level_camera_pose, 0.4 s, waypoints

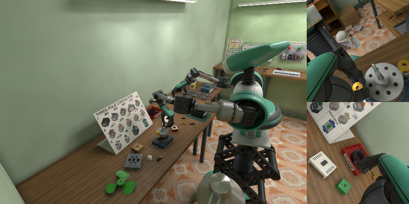R 197 570 1239, 0 100 1, -99 0 12, 88, tips 15 -5 125, 24 98 125, 7 98 126, -10 40 66, -21 39 59. L 64 662 964, -13 98 -15, -79 -1 61, 9, tips 22 -35 123, 23 -55 124, 7 -64 125, -10 -43 56, -22 -42 51. Base. Camera 1578, -2 44 90, 100 4 0
R549643560500600501401500512088t500500500i500500500m500500500r500500500l500500500 L516665491487598485421499561009t500500500i500500500m500500500r500500500l500500500 B500500500

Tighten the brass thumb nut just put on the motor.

Rt500499500l500500499 L517665492487598486421499561016t498504499i499497499m500497500
